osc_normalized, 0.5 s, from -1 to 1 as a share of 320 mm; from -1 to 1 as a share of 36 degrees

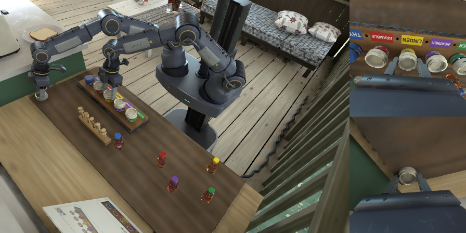R 707 -434 811, 29 -8 -95, 25 97 0, 50. L 495 -186 863, 21 1 -98, -1 100 0, 51. Base. Camera 888 457 1577, -55 -36 -75, -66 74 13

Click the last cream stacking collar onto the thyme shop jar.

[0.000, 0.000, 0.000, 0.000, 0.000, 0.000, 0.30, 0.003, -0.002, 0.010, 0.000, 0.000, 0.000, -0.11, 0.000, 0.000, 0.000]
